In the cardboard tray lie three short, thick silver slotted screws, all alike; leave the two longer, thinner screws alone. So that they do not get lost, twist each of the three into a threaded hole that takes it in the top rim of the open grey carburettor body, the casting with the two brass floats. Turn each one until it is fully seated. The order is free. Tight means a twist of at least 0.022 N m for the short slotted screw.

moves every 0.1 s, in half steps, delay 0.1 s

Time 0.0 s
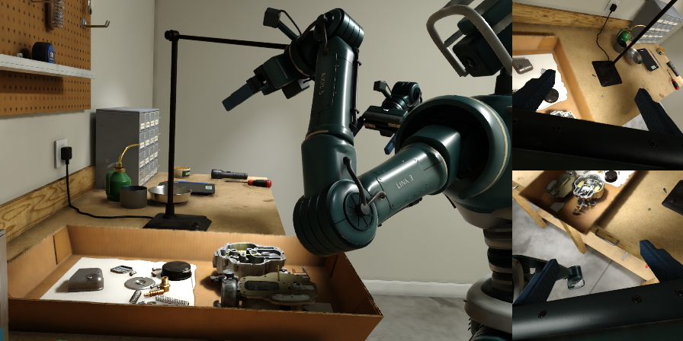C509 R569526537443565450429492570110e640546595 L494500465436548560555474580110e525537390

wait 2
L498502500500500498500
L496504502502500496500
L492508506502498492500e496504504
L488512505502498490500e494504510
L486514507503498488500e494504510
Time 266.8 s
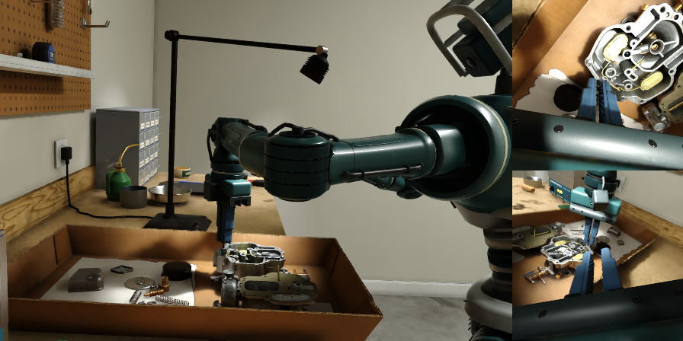C509 R513548505428521433432458560012e615555578 L486572472500600499536500407006e513522402

L500502502500610500500
L500502502500610500500
L500502502500608498500
L500502502500608498500
L500502502500610500500e500496498
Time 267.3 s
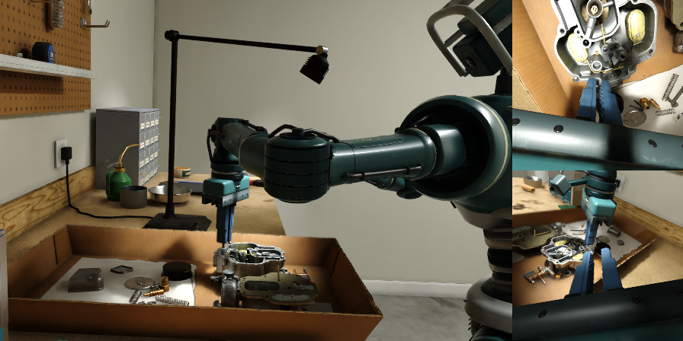C509 R513548505428521433432458560012e615555578 L486572472500600500438500421006e513523402

L500502502500608500500
L500502502500608498500
L502502500500610498500
L502502500500610500500
L502502500498608500500
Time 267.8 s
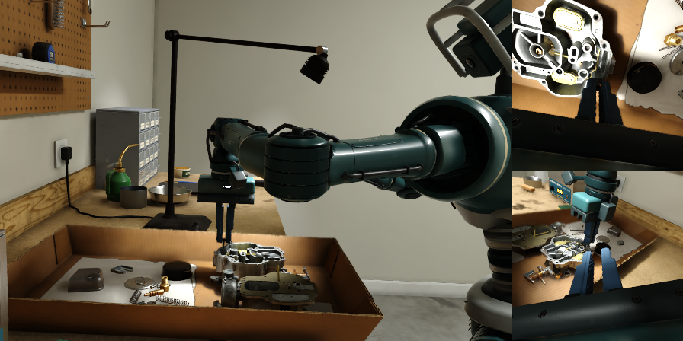C509 R513548505428521433432458560012e615555578 L486572472500600500401500514006e513522402

L502502500498608498500e498494502
L502502500500608498500
L502502500500610500500
L502502500498610500500
L502502500498608498500
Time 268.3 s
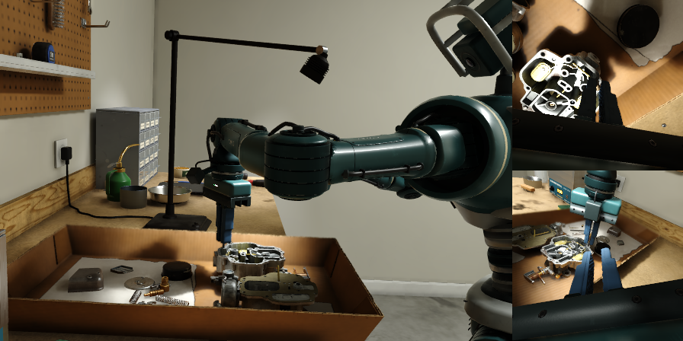C509 R513548505428521433432458560012e615555578 L486573472499600500462500592006e513522402

L502502500500608498500
L502502500500610498500
L502502500498610500500
L502502498498608500500
L502502498500602498500
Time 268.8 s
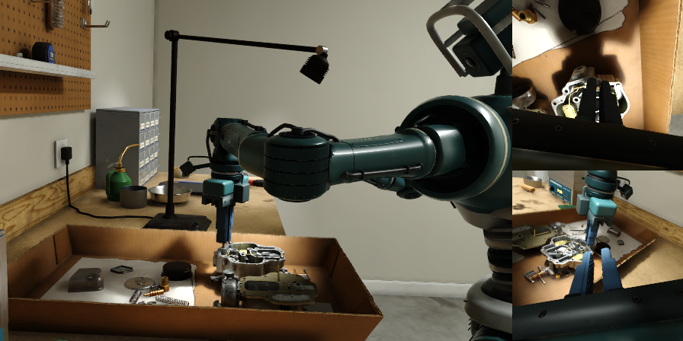C509 R513548505428521433432458560012e615555578 L486573473499600500560501580006e513522403

L502502498500564498500
hold
hold
hold
L502502498500454500506e500492498
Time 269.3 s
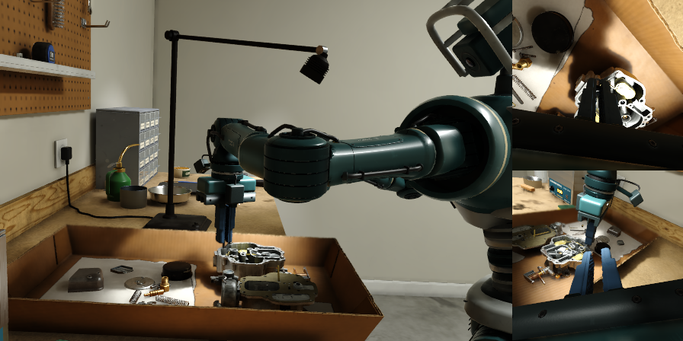C509 R513548505428521433432458560012e615555578 L486573473500600500586500551006e513523402

L502502498500406500500
L500500500500390500500
L500500500500390500500
L500500500500392500500
L500500500500392500500
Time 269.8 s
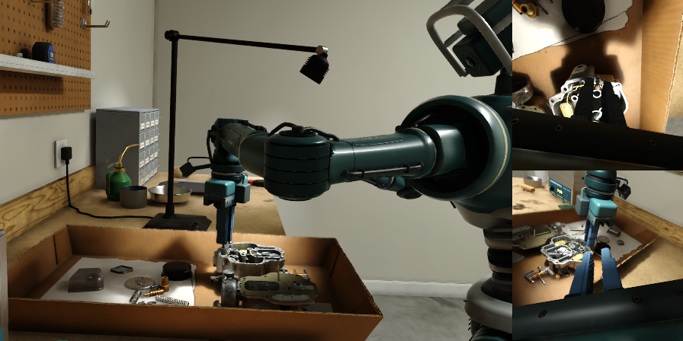C509 R513548505428521433432458560012e615555578 L486573472500600500516500599012e513522402

L500500500500390500500
L500500500500390502500
L498500500500392502500
L500500500500392500500e498494502
L500500500500390500500
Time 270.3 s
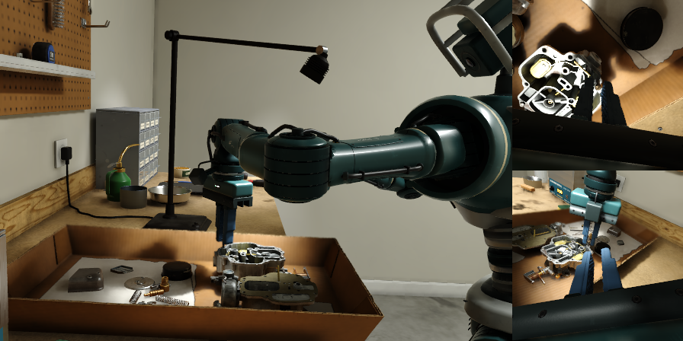C509 R513548505428521433432458560012e615555578 L486573472500600500423500564012e513522402

L500498500500390500500
L500500500500392500500
L500500500500392502500
L500500500500392502500
L500500500502390500500
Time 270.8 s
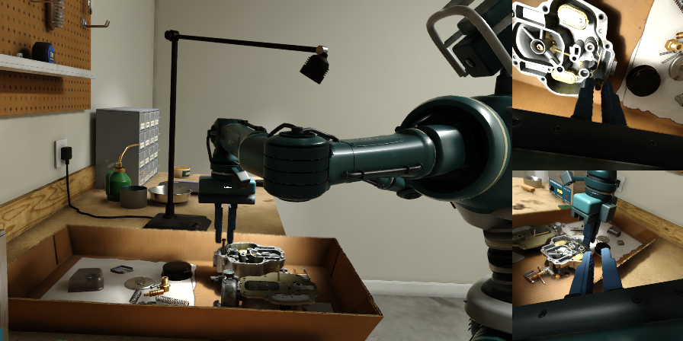C509 R513548505428521433432458560012e615555578 L486573472500600499406499466012e513522403

L500500500502390500500
L500500500500390500500
L500500500500392500500e500496498
L500500500500392500500
L500500500500390500500
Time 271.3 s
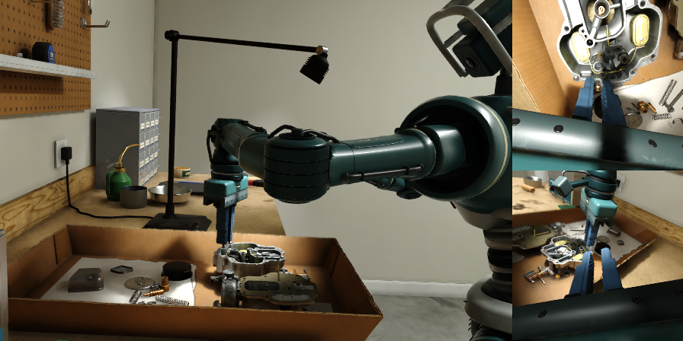C509 R513548505428521433432458560012e615555578 L486573472500600500482500402012e513522402

L500502500500392500500
L500500500500392502500
L500500500500390502500
L500500500502390500500
L500500500502392500497e500492498
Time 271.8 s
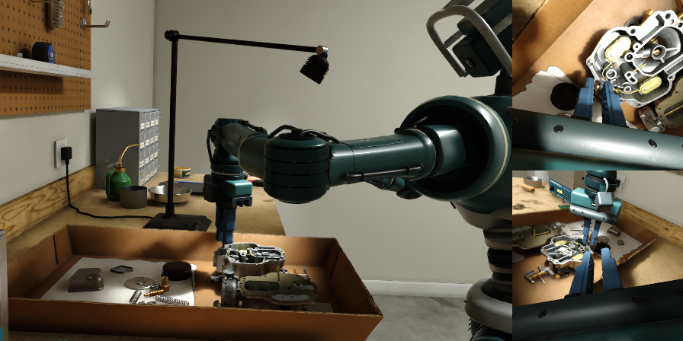C509 R513548505428521433432458560012e615555578 L486573472500600500576500435012e513523402

L500500500500392500497
L500500500500406500497
L500500500500482500500
L500500500500566500500
L500500500500602500500
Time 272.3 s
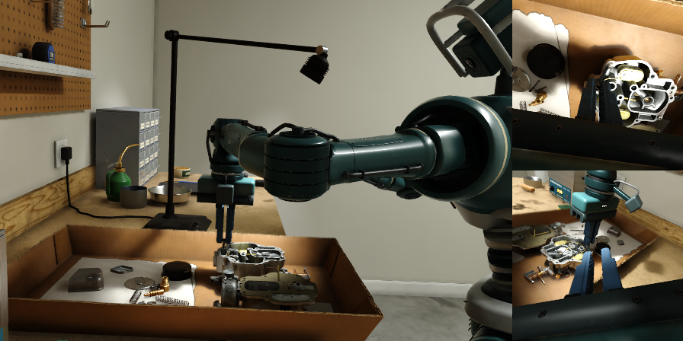C509 R513548505428521433432458560012e615555578 L486573472500600500599500485007e513522402

L500500500500608500500
L500500500500610500500
L500500500500610500500
L500500500500610500500
L500500500500608500500
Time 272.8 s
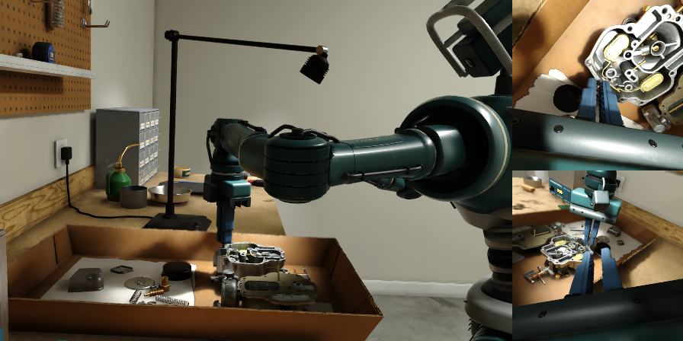C509 R513548505428521433432458560012e615555578 L486573472500600500537500407007e513523402

L500500500500608500500e500494498
L500500500500608500500
L500500500500610500500
L500500500498610500500
L500500500498608500500
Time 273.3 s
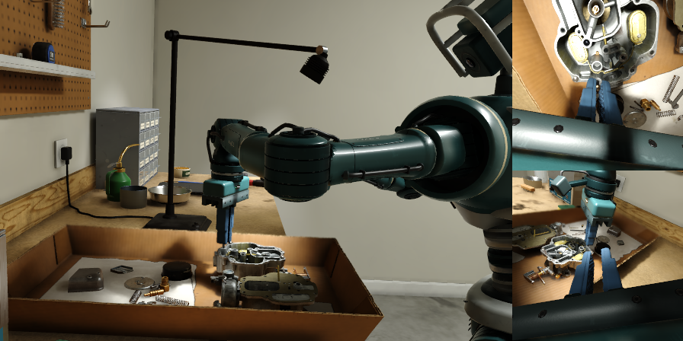C509 R513548505428521433432458560012e615555578 L486573472500600500438500421007e513522402

L500500500500608500500
L500500500500608498500
L500500500500608498500
L500500500500608500500e500494498
L502500500500610500500
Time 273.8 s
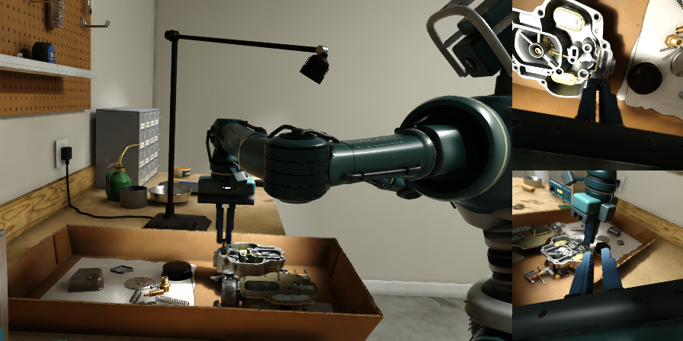C509 R513548505428521433432458560012e615555578 L486573472500600500401500513007e513522402

L502500500498610500500
L502500500498610500500
L502500500500608500500
L502500500500608498500
L500500500498608498500
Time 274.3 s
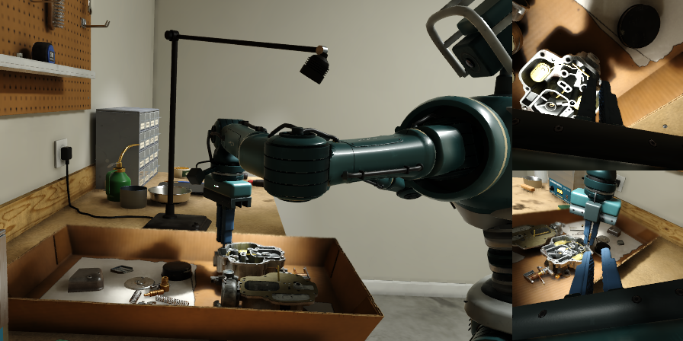C509 R513548505428521433432458560012e615555578 L486573472499600500461500592007e513522402

L500500500498610500500
L500500500500610500500e500494498
L500500500500608498500
L500502500500608498500
L500502500500602500500
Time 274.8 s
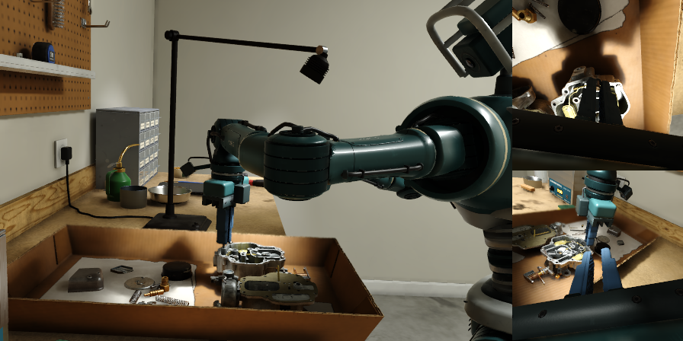C509 R513548505428521433432458560012e615555578 L486573473500600500560500580007e513522402

L500500498500564500500
hold
L500500500500502500500
hold
L500500500500492500506
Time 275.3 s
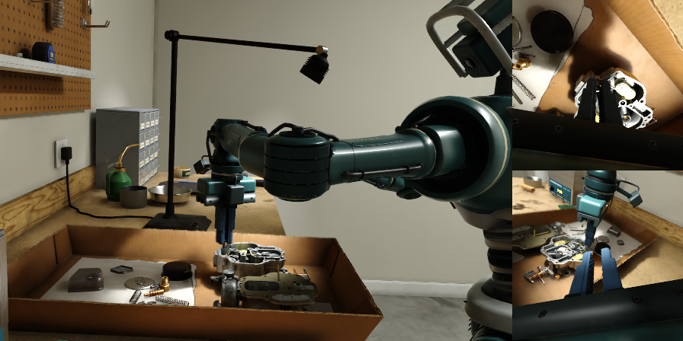C509 R513548505428521433432458560012e615555578 L486573472500600500586500552007e513522402

L500500500500454500500
L500500500500412500500
L500500500500394500500
L500500500500392500500
L500500500500392500500e500494498
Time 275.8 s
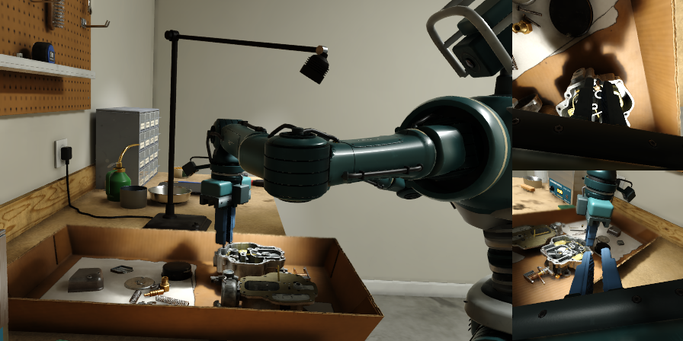C509 R513548505428521433432458560012e615555578 L486573472500600500536500593013e513523402

L500500500500390502500
L500500500500390502500
L500500500500392500500
L500500500500392500500
L500500500500390500500
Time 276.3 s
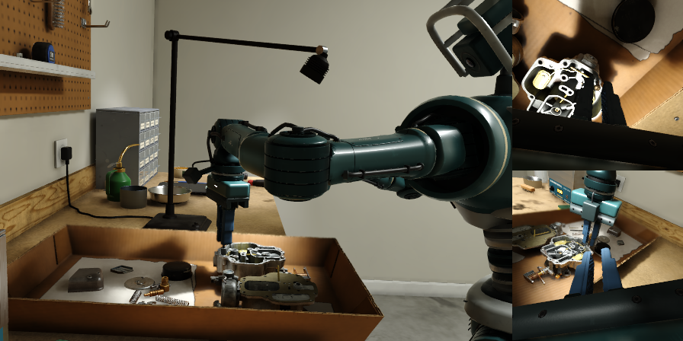C509 R513548505428521433432458560012e615555578 L486573472500600500438500579013e513522402

L500500500500390500500
L500500500500392500500
L500500500500392500500e500496498
L500500500500392500500
L500500500500390502500
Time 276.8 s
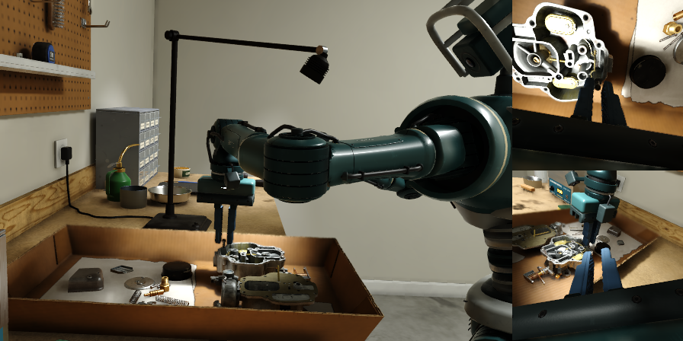C509 R513548505428521433432458560012e615555578 L486573472500600500401500486013e513522403

L500500500500390502500
L500500500502392500500
L500500500502392500500
L500500500500390500500
L500500500500390500500e500496498
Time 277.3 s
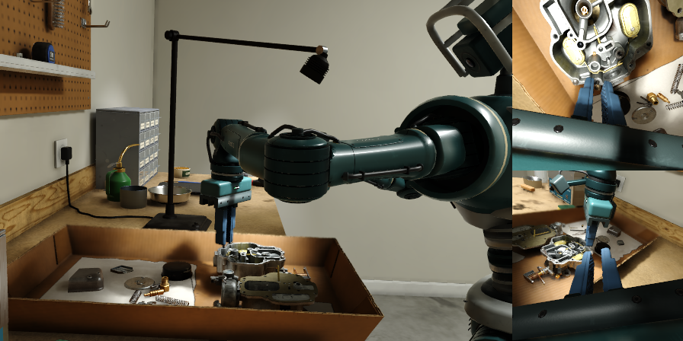C509 R513548505428521433432458560012e615555578 L486573472500600500462500408013e513523402

L500500500500392500500
L500500500500392500500
L500500500500392500500
L500500500500390502500
L500500500500390502500
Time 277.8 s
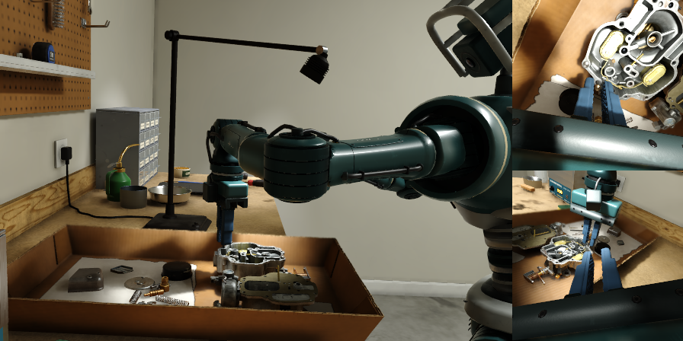C509 R513548505428521433432458560012e615555578 L486573472500600500560500420013e513523402

L500500500500392500497
L500500500502392500497e500492498
L500500500502406502497
L500500500500482500500
L500500500498566500500
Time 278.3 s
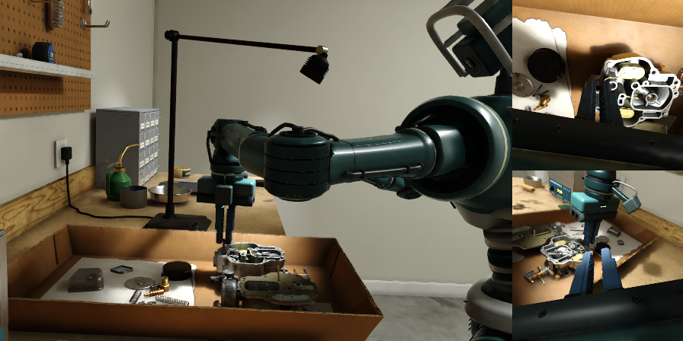C509 R513548505428521433432458560012e615555578 L486573472500600500600500498007e513522402

L500500500500602500500
L500500500500608500500
L500500500500610500500
L500500500498610498500
L500500500498608498500
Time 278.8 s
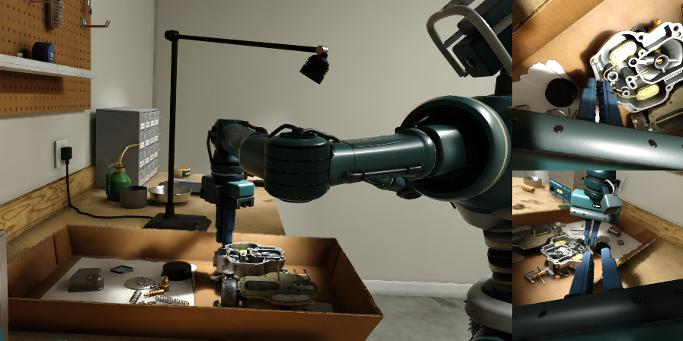C509 R513548505428521433432458560012e615555578 L486573472500600500555500417007e513523402

L500500500500608500500
L500500500500610500500
L500500500500610500500e500494498
L500500500500608500500
L500500500500608500500
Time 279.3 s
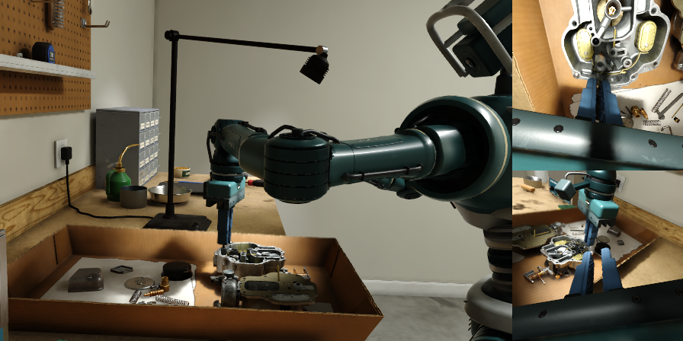C509 R513548505428521433432458560012e615555578 L486573472500600500456500410007e513522402

L500500500498608498500
L500500500498610500500
L500500500500610500500
L500500500500608500500
L500500500500608500500
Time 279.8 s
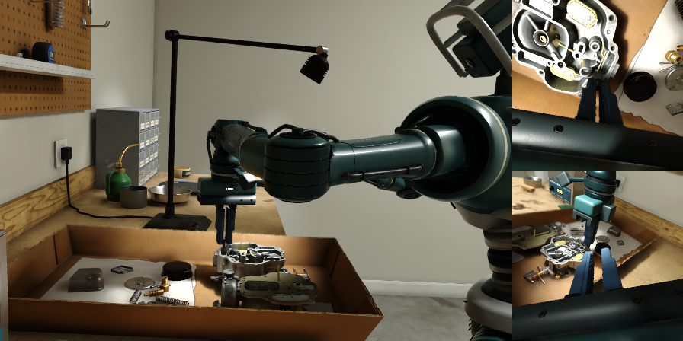C509 R513548505428521433432458560012e615555578 L486573472500600500400500493007e513523402

L500500500498610500500e500496498
L500500500498610500500
L500500500500608500500
L500500500500608500500
L500500500500610500500
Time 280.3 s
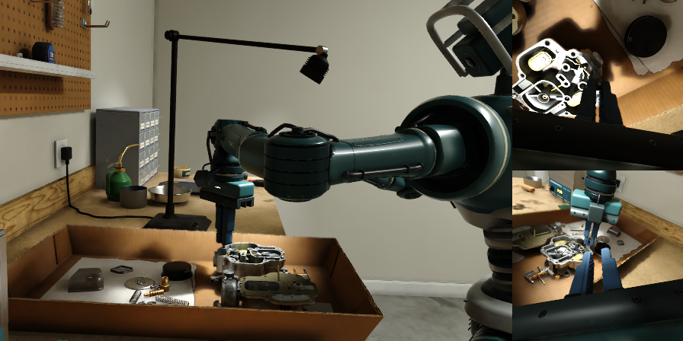C509 R513548505428521433432458560012e615555578 L486573472500600500443500582007e513522402

L500500500500610500500
L500500500500608500500
L500500500498608500500e498494502
L500500500498608500500
L500500500500608498500
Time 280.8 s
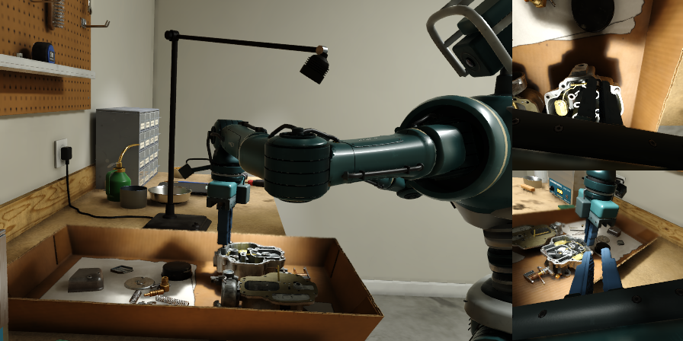C509 R513548505428521433432458560012e615555578 L486573472500600500542501591007e513522402

L500500500500602498500
L500500500500564500500
hold
hold
L500500500500500500500
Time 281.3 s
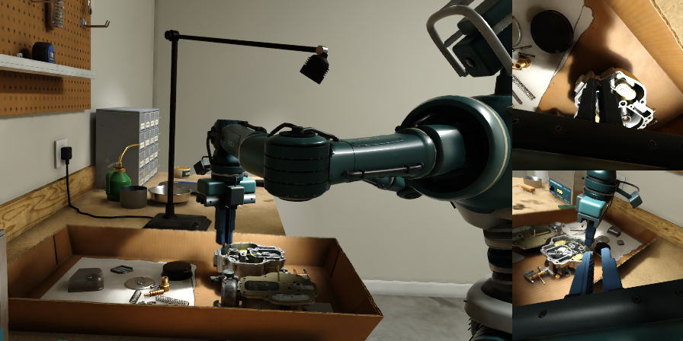C509 R513548505428521433432458560012e615555578 L486573472500600500586500551007e513522402

hold
L500500500500492500506
L500500500500454500500
L500500500500412500500
L500500500500394500500
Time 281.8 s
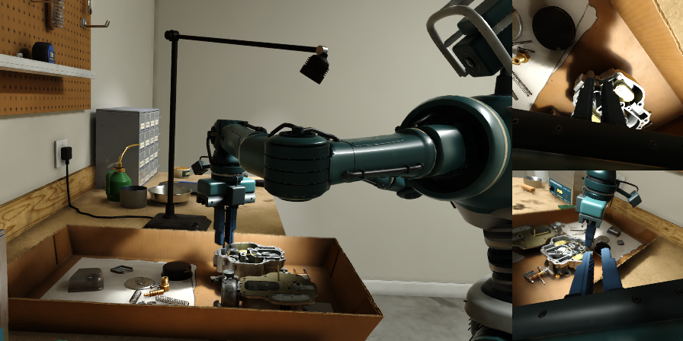C509 R513548505428521433432458560012e615555578 L486573472500600500571500571013e513522402

L500500500500392500500
L500500500500392502500
L500500500500390502500e500496498
L500500500500390500500
L500498500500392500500
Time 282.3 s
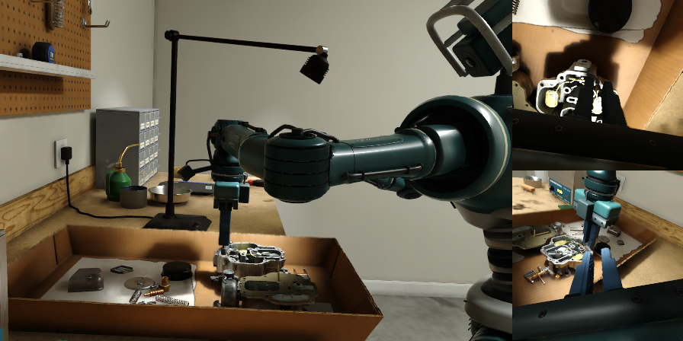C509 R513548505428521433432458560012e615555578 L486573472500600500475500597013e513522402

L500500500500392500500
L500500500500390500500
L500500500500390500500
L500500500500392502500e500494498
L500500500500392502500
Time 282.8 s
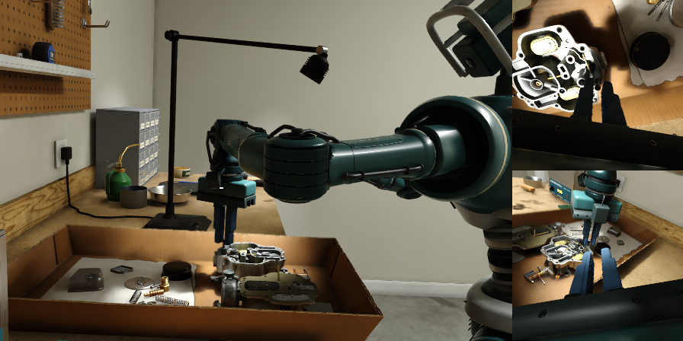C509 R513548505428521433432458560012e615555578 L486573472500600500404500527013e513522402

L500500500502392500500
L500500500502390500500
L500500500500390500500
L500500500500392500500
L500500500500392500500
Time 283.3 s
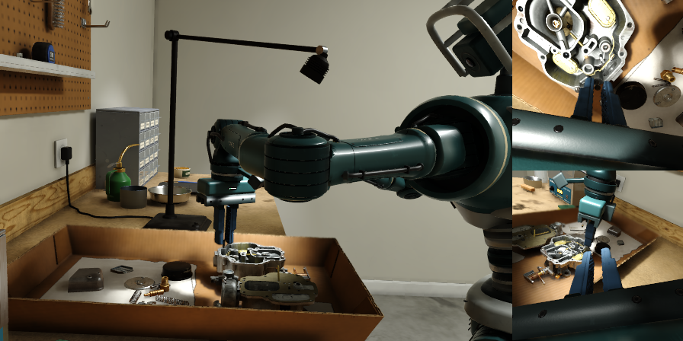C509 R513548505428521433432458560012e615555578 L486573472500600500428500431013e513523402

L500500500500390500500
L500500500500390500500
L500500500500392502500e500494498
L500500500500392502500
L500500500502390500500
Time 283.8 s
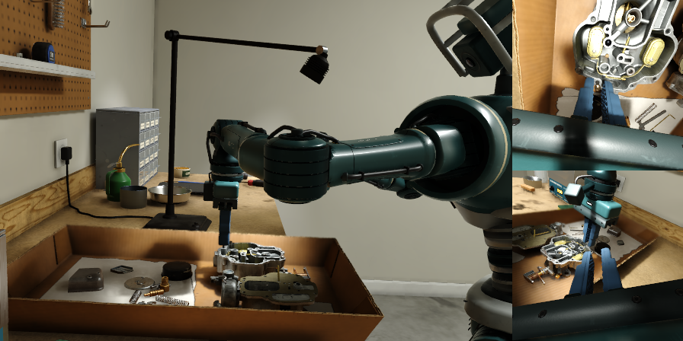C509 R513548505428521433432458560012e615555578 L486573472500600499523500403013e513522403

L500500500502390500500
L500500500500392500500
L500500500500392500497
L500500500500392500497
L500500500500406500497
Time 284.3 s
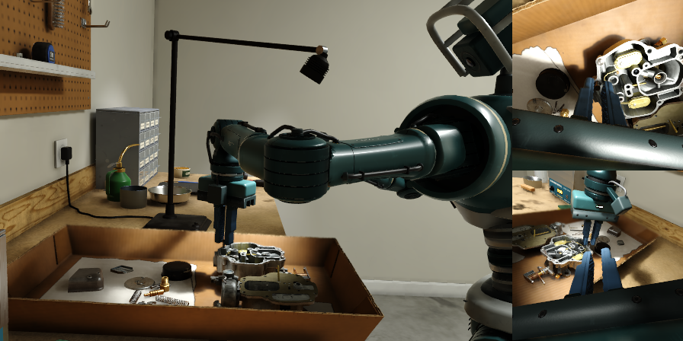C509 R513548505428521433432458560012e615555578 L486573472500600500596500471009e513523402

L500500500500482500497
L500500500500566500500e500490496
L500500500500602500500
L500500500500608500500
L500500500500610500500
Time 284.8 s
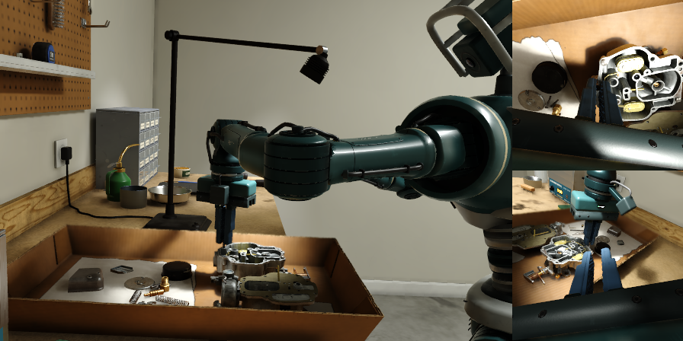C509 R513548505428521433432458560012e615555578 L486573472500600500584500446007e513522402

L500500500500610500500
L500500500500608500500
L500500500500608500500
L500500500500610500500
L500500500498608500500
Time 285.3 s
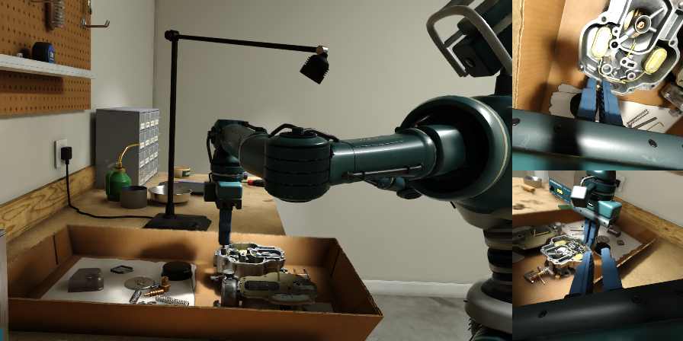C509 R513548505428521433432458560012e615555578 L486573472500600500496500400007e513522402

L500500500498608500500
L500500500500610498500
L500500500500610498500
L500500500500608500500e500494498
L500500500500608500500
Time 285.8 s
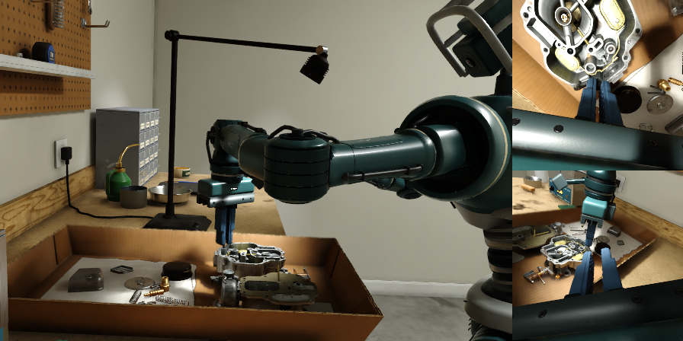C509 R513548505428521433432458560012e615555578 L486573472500600500412500453007e513522402

L500500500500610500500
L500500500498610500500
L500500500498608500500
L500500500500608500500
L500500500500610500500
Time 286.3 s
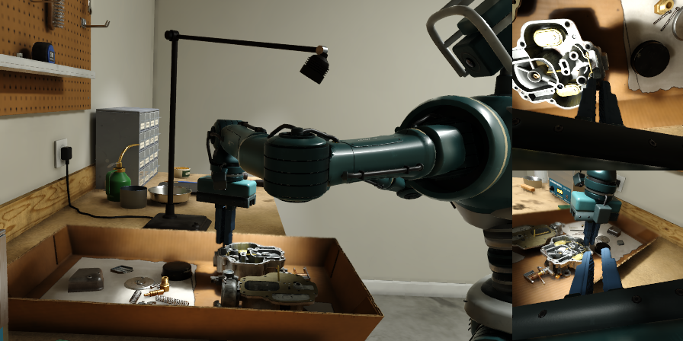C509 R513548505428521433432458560012e615555578 L486573472500600500415500552007e513523402

L500500500500610500500
L500500500500608500500e500494498
L500500500500608500500
L500500500500610500500
L500500500500610500500
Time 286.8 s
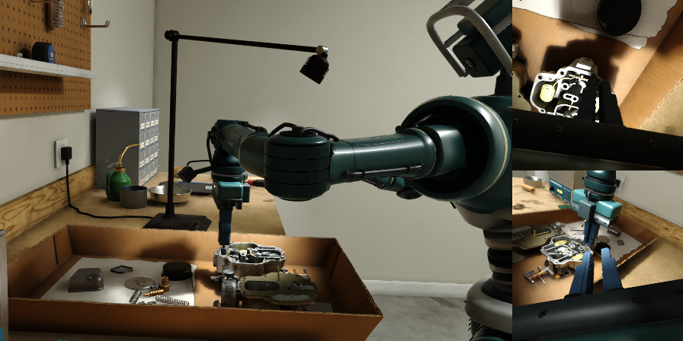C509 R513548505428521433432458560012e615555578 L486573472500600500502500600007e513522402

L500500500500608500500
L500500500498608500500
L500500500498602500500
L500500500500562498500
L500500500500522500500
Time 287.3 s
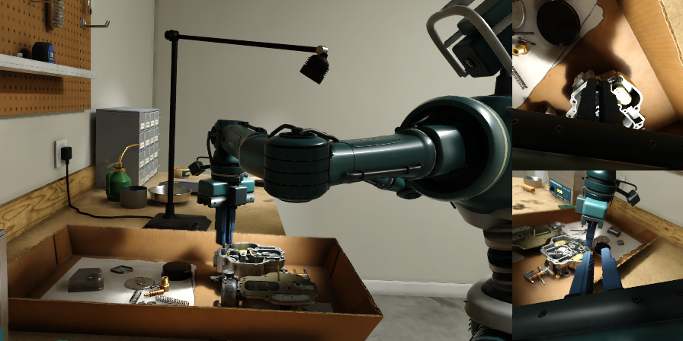C509 R513548505428521433432458560012e615555578 L486573472500600500584500555007e513523402

L500500500500504500500
hold
L500500500500490500506
L500500500500452500500
L500500500500412500500e500496498
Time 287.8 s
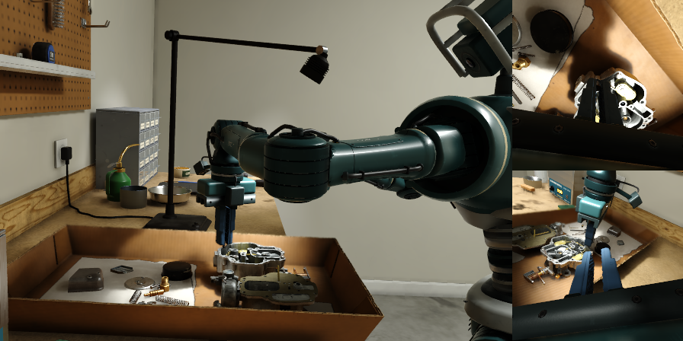C509 R513548505428521433432458560012e615555578 L486573472500600500582500558011e513523402

L500500500500396500500
L500500500500392502500
L500500500500390500500
L500500500500392500500
L500500500500392500500
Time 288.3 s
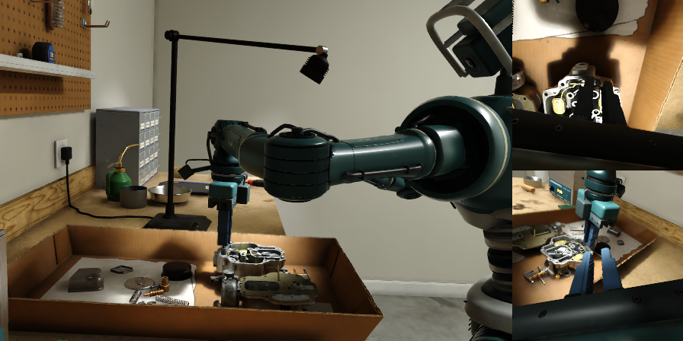C509 R513548505428521433432458560012e615555578 L486573472500600500496500600013e513523402

L502500500500390502500e500494498
L500500500500390502500
L500500500500392500500
L500500500502392500500
L500500500500392500500
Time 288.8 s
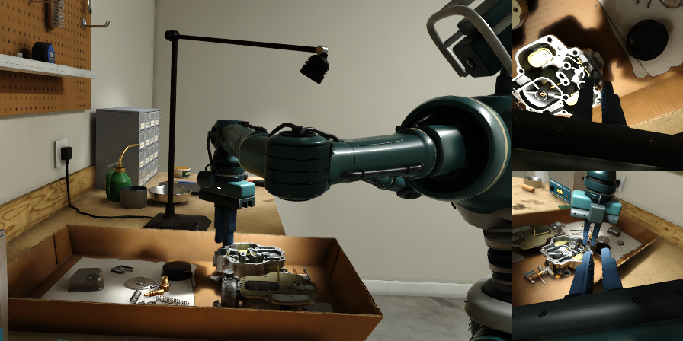C509 R513548505428521433432458560012e615555578 L486574472500600500412500547013e513522402

L500500500500390500500
L500500500500390500500
L500500500500390500500
L500500500500392500500e500496498
L500500500500392502500
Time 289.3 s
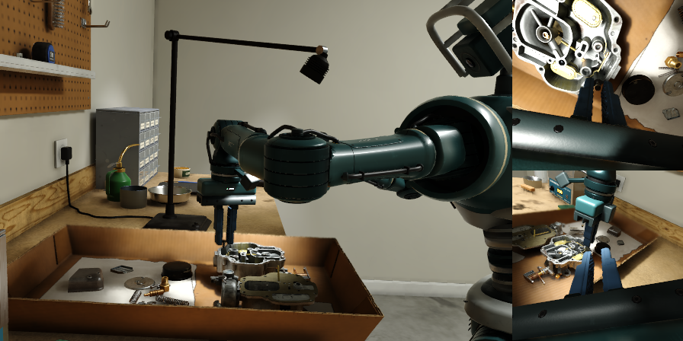C509 R513548505428521433432458560012e615555578 L486574472500600500415500447013e513522402

L500500500500392502500
L500500500500392500500
L500500500502390500500
L500500500502390500500
L500500500500392500500
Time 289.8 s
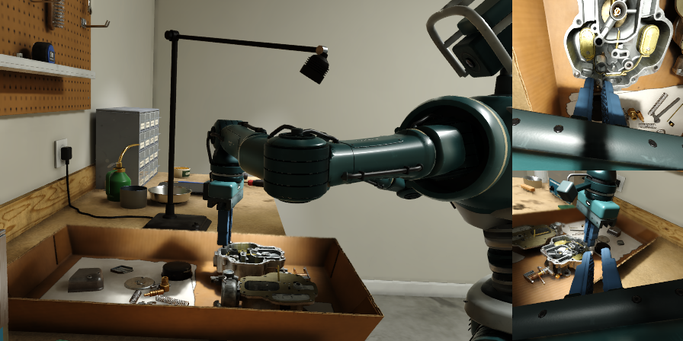C509 R513548505428521433432458560012e615555578 L486574472500600500503500400013e513523402

L500500500500392500500e500496498
L500500500500390502500
L500500500500390500500
L500500500500392500497
L500500500500392500497
